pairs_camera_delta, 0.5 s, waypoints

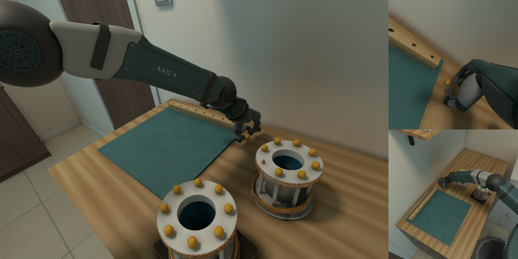R 173 29 641, 14 82 55, 81 -41 41, 10, tips 17 29 106, 18 65 108, 6 44 74. Base. Camera 425, -13 -81 -57

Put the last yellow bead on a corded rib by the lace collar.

position x=+7 y=+8 z=+22 rotation rx=-3.1 ry=-2.5 rz=-4.4 grip=+1 thumb thumb_x=+0 thumb_y=+0 thumb_z=+0 index index_x=+0 index_y=+0 index_z=+0 middle middle_x=+0 middle_y=-1 middle_z=+0 | base forward=+0 left=+0 turn_left=+0.0
